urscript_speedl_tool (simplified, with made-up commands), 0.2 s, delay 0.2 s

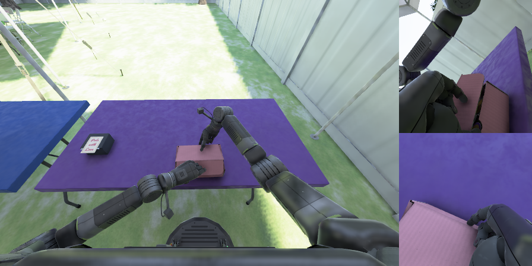R 8 593 417, -39 65 -65, -10 67 73, 55, tips 15 0 124, 15 98 124, 6 43 74, -10 41 66, -21 39 60. L -4 578 260, 39 80 46, -81 54 -24, 29, tips 16 -17 125, 15 -78 126, 7 -43 74, -10 -40 66, -22 -39 60. Base. Head 0 49. Camera 1453, 0 75 66, 100 0 0

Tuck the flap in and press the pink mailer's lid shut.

right: speedl(in_tool([-0.005, 0.005, 0.002, -0.05, -0.01, -0.02]), a=5)
right: rq_move(156)
right: set_thumb([0.000, 0.000, 0.000])
right: set_index([-0.003, -0.006, 0.002])
right: set_middle([0.000, 0.000, 0.000])
right: set_ring([0.000, 0.000, 0.000])
right: set_little([0.000, 0.000, 0.000])
left: speedl(in_tool([-0.022, 0.008, 0.001, -0.62, -0.16, 0.31]), a=5)
left: rq_move(206)
left: set_thumb([0.000, 0.000, 0.000])
left: set_index([-0.002, 0.009, -0.001])
left: set_middle([0.000, 0.000, 0.000])
left: set_ring([0.000, 0.000, 0.000])
left: set_little([0.000, 0.000, 0.000])
set_base([0.000, 0.000, 0.00])
set_head([0.00, 0.00])
